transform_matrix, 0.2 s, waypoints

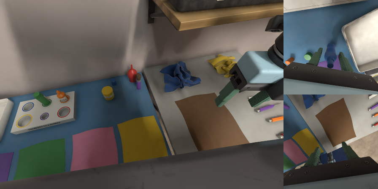R 314 -250 232, 2 0 -100, -15 -99 0, 70. L 295 646 37, -1 0 -100, 84 -54 -1, 54. Base. Head -8 56. Camera 198 -10 477, 55 -8 -83, -14 -99 0
right matrix: 0.989 -0.146 0.015 0.314 -0.146 -0.989 0.001 -0.250 0.015 -0.004 -1.000 0.232; gripper: 0.070
left matrix: 0.536 0.844 -0.014 0.295 0.844 -0.536 0.004 0.646 -0.003 -0.014 -1.000 0.037; gripper: 0.054
base: 0.000 0.000 0.000
head: -0.139 0.976

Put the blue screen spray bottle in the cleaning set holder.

right matrix: 0.989 -0.147 0.006 0.314 -0.147 -0.989 0.006 -0.250 0.005 -0.007 -1.000 0.232
left matrix: 0.532 0.847 -0.010 0.295 0.847 -0.532 0.006 0.646 -0.001 -0.012 -1.000 0.037; gripper: 0.049
head: -0.140 0.975
